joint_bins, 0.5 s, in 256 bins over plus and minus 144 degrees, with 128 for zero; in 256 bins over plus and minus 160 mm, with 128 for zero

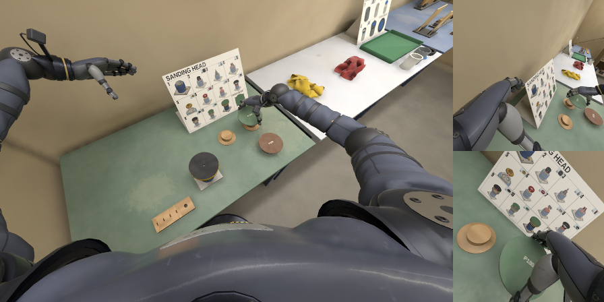R joints 49 40 -60 80 61 -49 -2, 624 -202 105, 1 -1 -100, 83 56 0, 96, tips 15 -21 119, 21 114 120, 4 113 121, -13 109 120, -28 106 101. L joints 66 54 -57 70 119 -62 3, 630 270 342, -19 -72 -66, -97 26 0, 96, tips 15 28 114, 21 -121 115, 4 -122 116, -12 -122 112, -28 -118 92. Torso joints 857. Base. Camera 116 -9 690, 48 -7 -87, -14 -99 0

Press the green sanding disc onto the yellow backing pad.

124 127 127 147 112 119 150 255 128 128 128 128 128 128 128 128 128 128 128 128 128 128 128 128 128 128 128 128 128 128 255 128 128 128 128 128 128 128 128 128 128 128 128 128 128 128 128 128 128 128
